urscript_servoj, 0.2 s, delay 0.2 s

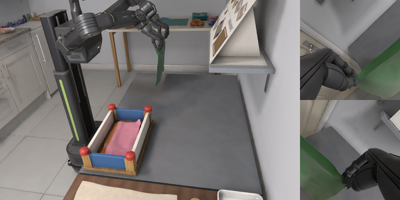R joints 124 35 -113 103 82 -65 68, 562 -103 263, 0 0 -100, 100 6 0, 0, tips 13 33 104, 19 43 106, 2 40 105, -10 38 102, -23 40 92. L joints 125 32 -113 102 82 -66 72, 561 91 265, 1 0 -100, -100 2 -1, 0, tips 12 -31 105, 18 -42 105, 2 -42 106, -11 -39 103, -23 -39 92. Torso joints 643. Base. Camera 825 -1351 713, -22 82 -52, 97 22 -7
servoj([2.1672, 0.6034, -1.9661, 1.7952, 1.4345, -1.1345, 1.1814]) # right
rq_move(255) # right
set_thumb([0.013, 0.033, 0.104]) # right
set_index([0.019, 0.043, 0.106]) # right
set_middle([0.002, 0.040, 0.105]) # right
set_ring([-0.010, 0.038, 0.102]) # right
set_little([-0.023, 0.040, 0.092]) # right
servoj([2.1823, 0.5601, -1.9766, 1.7878, 1.4352, -1.1483, 1.2497]) # left
rq_move(255) # left
set_thumb([0.012, -0.031, 0.105]) # left
set_index([0.018, -0.042, 0.105]) # left
set_middle([0.002, -0.042, 0.106]) # left
set_ring([-0.011, -0.039, 0.103]) # left
set_little([-0.023, -0.039, 0.092]) # left
set_torso([0.643])
set_base([0.000, 0.000, 0.0000])

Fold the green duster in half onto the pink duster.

servoj([2.2972, 0.6742, -1.9331, 1.9770, 1.5159, -1.2217, 1.2422]) # right
set_thumb([0.016, 0.061, 0.090]) # right
set_index([0.016, 0.025, 0.097]) # right
set_middle([0.004, 0.033, 0.101]) # right
servoj([2.3280, 0.6203, -1.9576, 1.9632, 1.5380, -1.2217, 1.3100]) # left
set_thumb([0.017, -0.064, 0.088]) # left
set_index([0.015, -0.025, 0.097]) # left
set_middle([0.004, -0.032, 0.101]) # left
set_ring([-0.011, -0.039, 0.102]) # left
set_little([-0.023, -0.040, 0.092]) # left
set_base([0.000, 0.000, 0.0001])
